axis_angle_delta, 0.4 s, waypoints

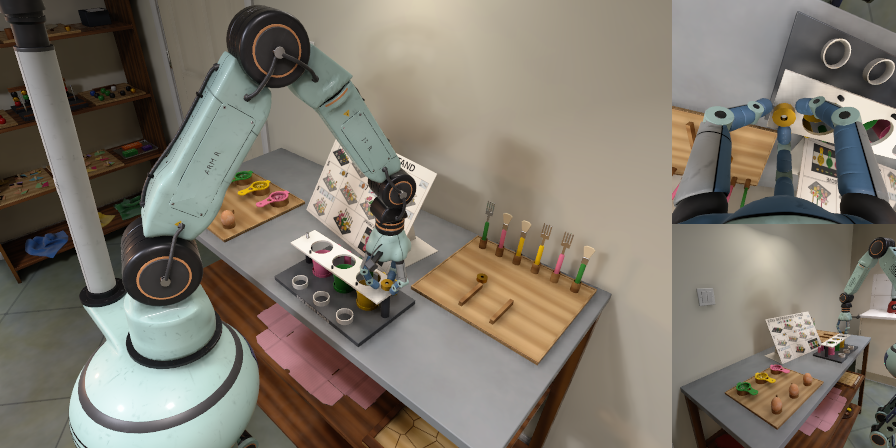R 394 -153 938, 0 0 -100, 23 97 0, 32, tips 0 -24 147, 21 12 146, -21 12 147. Base. Camera -199 -613 1596, 58 60 -55, 71 -70 -2

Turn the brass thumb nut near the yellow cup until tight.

position: 0.0 0.0 0.0; rotation: 0.01 0.01 1.00 51.7; gripper: 2.2; thumb: 0.0 0.5 0.0; index: -0.4 -0.2 0.0; middle: 0.5 -0.3 0.0
base: 0.0 0.0 0.0
